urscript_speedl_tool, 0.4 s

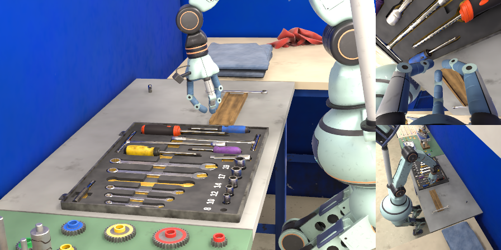R 36 551 1643, 18 98 -5, -25 10 96, 18, tips 0 -19 145, 14 8 145, -13 8 145. Base. Camera 1423, -2 34 94, 100 5 0

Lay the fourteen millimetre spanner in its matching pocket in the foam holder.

speedl(in_tool([-0.108, 0.250, -0.007, 0.20, -0.25, -0.88]), a=5)
rq_move(210)
set_thumb([0.000, -0.014, 0.006])
set_index([0.016, 0.012, 0.010])
set_middle([-0.021, 0.013, 0.009])
set_base([0.000, 0.000, 0.000])
